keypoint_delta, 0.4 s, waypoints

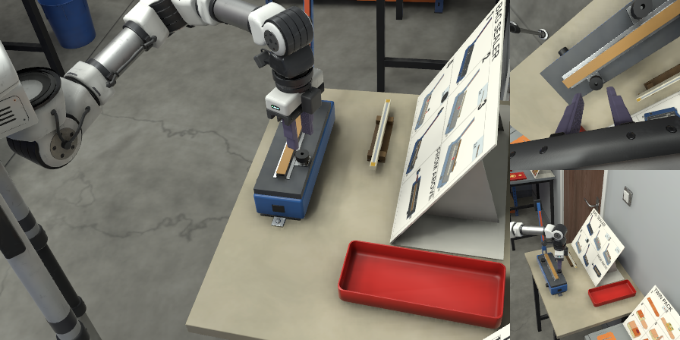R -25 799 912, 0 100 0, 61 0 79, 37. Base. Camera 941, -9 69 72, 99 14 0

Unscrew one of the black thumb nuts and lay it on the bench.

R499541503501500499500500500 B500500500
